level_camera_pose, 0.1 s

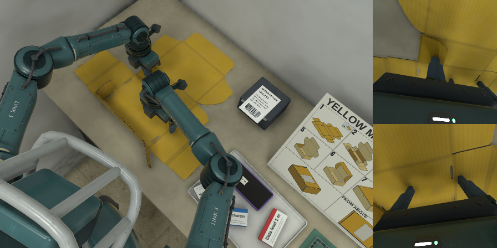R -54 1057 509, 0 100 0, 72 0 -69, 110. L -97 1036 664, 10 99 -4, 70 -10 -71, 0. Base. Camera 1072, 3 91 42, 100 -3 0
R486764377500600500572500431110 L476759416510599496570490429000 B500500500

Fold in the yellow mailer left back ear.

R486769377500600499574500433110 L477763415510599495570489429000
